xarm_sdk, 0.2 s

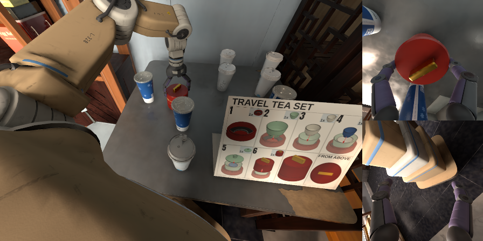R 173 -284 723, -28 60 -75, 75 -35 -56, 126, tips 0 -74 146, 0 74 147. L 499 398 848, 0 0 -100, 86 -51 0, 104, tips 0 60 146, 0 -61 147. Base. Camera 87 46 1288, 49 39 -78, 62 -78 0
right.set_servo_cartesian([172.5, -283.7, 722.8, -143.1, -20.4, 50.1])
right.set_gripper_position(850)
right.move_thumb(0.0, -74.4, 146.1)
right.move_index(0.0, 73.7, 146.7)
left.set_servo_cartesian([499.0, 398.2, 847.8, 179.9, 0.2, 59.6])
left.set_gripper_position(703)
left.move_thumb(0.0, 60.1, 146.5)
left.move_index(0.0, -60.9, 147.0)
base.move(0.0, 0.0, 0.0)

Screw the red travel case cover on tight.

right.set_servo_cartesian([172.6, -283.6, 722.8, -143.2, -20.4, 50.1])
right.move_index(0.0, 73.6, 146.8)
left.set_servo_cartesian([497.1, 398.7, 844.8, 180.0, 0.2, 33.6])
left.set_gripper_position(605)
left.move_thumb(0.0, 22.6, 144.6)
left.move_index(0.0, -4.8, 140.0)
